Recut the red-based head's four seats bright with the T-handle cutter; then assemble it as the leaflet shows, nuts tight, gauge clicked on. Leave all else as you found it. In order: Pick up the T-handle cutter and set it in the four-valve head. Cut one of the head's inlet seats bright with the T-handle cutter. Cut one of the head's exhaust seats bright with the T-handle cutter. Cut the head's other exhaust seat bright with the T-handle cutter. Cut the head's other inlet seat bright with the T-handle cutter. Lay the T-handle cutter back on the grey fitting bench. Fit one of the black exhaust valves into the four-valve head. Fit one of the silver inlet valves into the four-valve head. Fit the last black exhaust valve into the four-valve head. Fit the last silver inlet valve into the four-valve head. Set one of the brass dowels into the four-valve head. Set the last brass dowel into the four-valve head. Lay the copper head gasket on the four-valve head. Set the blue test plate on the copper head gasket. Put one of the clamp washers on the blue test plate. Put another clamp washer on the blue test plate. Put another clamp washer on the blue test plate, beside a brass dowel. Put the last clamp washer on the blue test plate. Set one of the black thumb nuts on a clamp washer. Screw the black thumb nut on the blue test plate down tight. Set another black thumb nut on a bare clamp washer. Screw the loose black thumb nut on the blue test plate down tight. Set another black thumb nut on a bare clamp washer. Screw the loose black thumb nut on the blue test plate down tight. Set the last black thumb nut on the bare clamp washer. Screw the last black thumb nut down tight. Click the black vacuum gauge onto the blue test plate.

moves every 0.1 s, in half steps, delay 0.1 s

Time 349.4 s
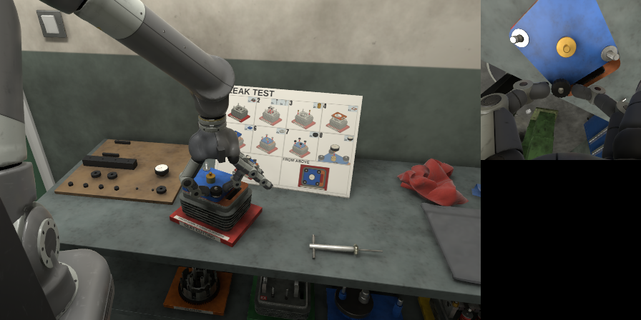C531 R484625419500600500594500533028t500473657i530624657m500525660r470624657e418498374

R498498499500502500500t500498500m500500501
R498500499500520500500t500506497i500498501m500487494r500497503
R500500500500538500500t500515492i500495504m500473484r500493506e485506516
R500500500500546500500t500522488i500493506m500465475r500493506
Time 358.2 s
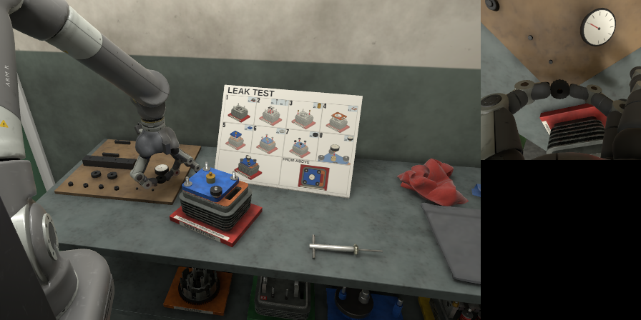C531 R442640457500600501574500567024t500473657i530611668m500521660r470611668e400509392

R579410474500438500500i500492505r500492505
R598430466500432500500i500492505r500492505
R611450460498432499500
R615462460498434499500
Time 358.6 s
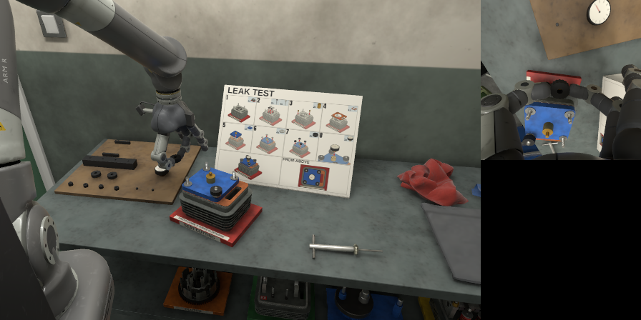C531 R461620450500600501531499595024t500473657i530600674m500521660r470600674e415500378

R615470460498438499500e544498498
R611474460498446499500
R594480464498460499500
R576488472500472500500
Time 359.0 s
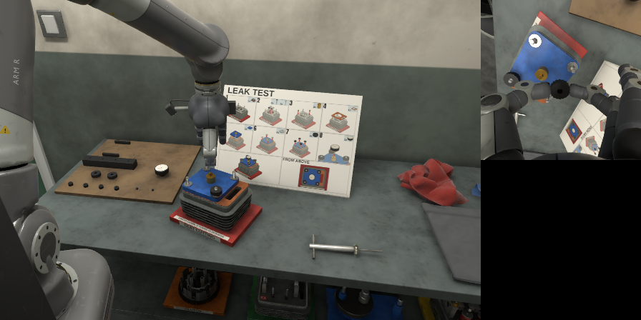C531 R485613441499600500487500599024t500473657i530598676m500521660r470598675e425500378

R545502486501486498500
R520514493499496497500
R505512498
hold
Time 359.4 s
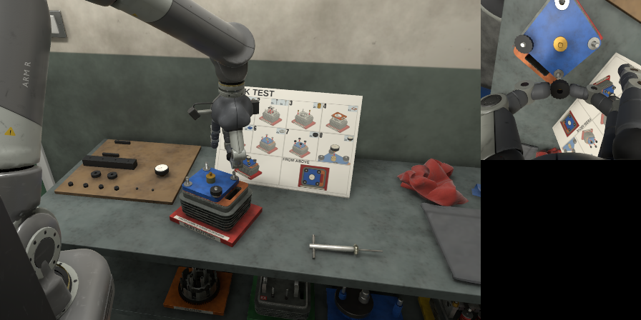C531 R494614438500600500478500597024t500473657i530598676m500521660r470598675e428501380

hold
hold
R500512500
R503524499
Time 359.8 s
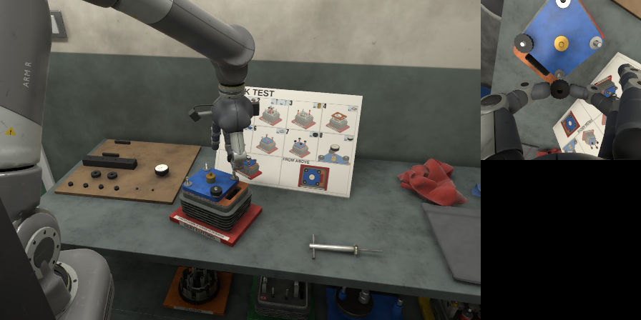C531 R494614438500600500478500598024t500473657i530598676m500521660r470598675e428501380

R503528499
R500526500
R498522499
R500518500
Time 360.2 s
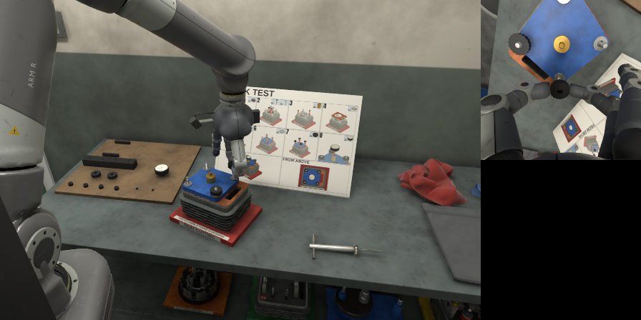C531 R494620438500600500478500598024t500473657i530598676m500521660r470598675e429503383

R500514500
R500514500502498501500
R500514500
R498512499500500500500
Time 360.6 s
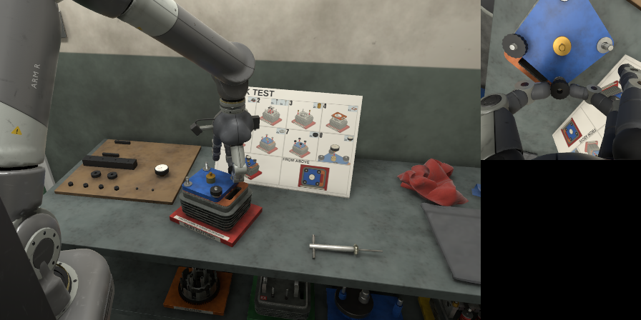C531 R494623438500600500478500597024t500473657i530598676m500521660r470598675e429503384

R497508501
hold
hold
Rt500503500i500501499m500494498
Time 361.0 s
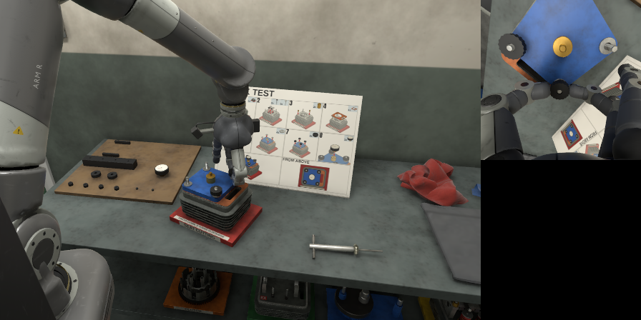C531 R494625438500600500478500597025t500473658i530598675m500521659r470598675e430504385

Rt500501500i500500499m500498499
Rt500499500i500500501m500501500
Rt500498500i500500501m500502500
Rt500497500i500499501m500503500
R500500500t500496500m500504500
Rt500492501i500516490m500508500r500513492
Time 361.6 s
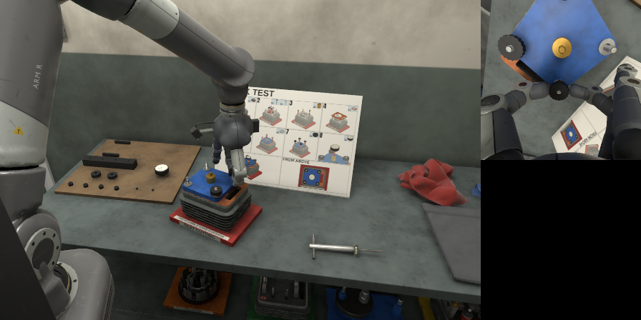C531 R494625438500600500477500597031t500470658i530594678m500524660r470598675e429504385

Rt500494500i500527482m500507500r500516490
Rt500498500i500524484r500516490
R500500500i500511492r500515489
R501500498i500505496m500501500r500511491
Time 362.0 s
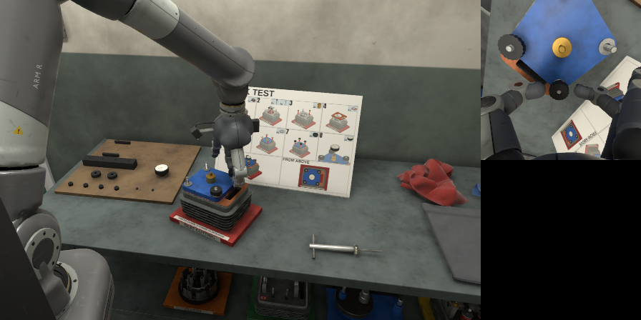C531 R494625438500600500478500597042t500465658i530617664m500530660r470614666e430504385

R502504484506500502500i500505496r500508493
R507508471510500502500i500505495
R525504469508500501500i500505496
R536502484i500505496m500499500
